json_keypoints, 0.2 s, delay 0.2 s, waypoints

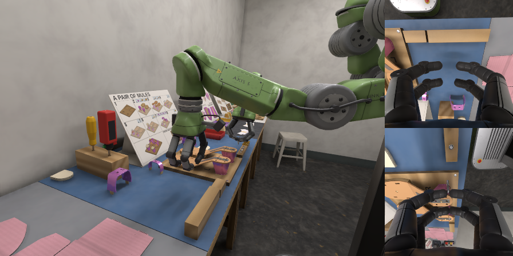R 426 -21 91, 6 33 -94, -100 2 -6, 3, tips 19 -10 131, 18 9 132, -18 7 130, -18 -6 130. L 488 324 115, 0 -1 -100, 4 100 -1, 23, tips 19 19 131, 18 -19 131, -18 -19 131, -18 19 130. Base. Camera 286 757 347, 39 -88 -26, -91 -42 4
{"right": {"points": [418.2, -59.9, 204.4, 436.9, -21.2, 91.8, 414.3, -20.6, 90.5], "thumb": [18.9, -9.9, 131.2], "index": [18.4, 8.8, 131.8], "middle": [-18.4, 7.0, 130.4], "ring": [-18.4, -5.9, 130.5]}, "left": {"points": [487.2, 324.8, 235.2, 488.5, 345.3, 115.0, 486.9, 302.7, 115.3], "thumb": [18.6, 19.4, 130.8], "index": [18.4, -19.2, 130.6], "middle": [-18.4, -18.9, 130.6], "ring": [-18.4, 18.6, 130.3]}, "base": [0.0, 0.0, 0.000]}

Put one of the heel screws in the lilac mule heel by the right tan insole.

{"right": {"points": [420.8, -93.8, 164.9, 432.5, -34.3, 60.8, 411.6, -34.2, 60.6], "thumb": [18.9, -6.5, 129.4], "index": [18.4, 3.3, 128.9], "middle": [-18.4, 4.4, 129.3], "ring": [-18.4, -2.7, 129.5]}, "left": {"points": [488.2, 324.8, 234.6, 489.1, 346.1, 114.6, 487.6, 303.3, 114.6], "thumb": [18.6, 19.1, 131.1], "index": [18.4, -19.1, 130.7], "middle": [-18.4, -19.2, 130.7], "ring": [-18.4, 18.3, 130.5]}, "base": [-0.4, -0.7, 0.000]}
